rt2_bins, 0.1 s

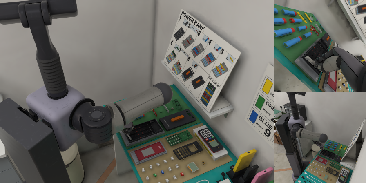R 319 -66 49, 6 -3 -100, 88 -48 7, 0, tips 12 33 104, 20 41 105, 4 43 105, -9 36 47. Base. Camera -285 -596 1052, 59 45 -67, 61 -79 0

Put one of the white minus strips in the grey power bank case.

0 128 128 128 128 129 124 255 128 128 128 128 128 128 128 128 128 128 128 128 128 128 128
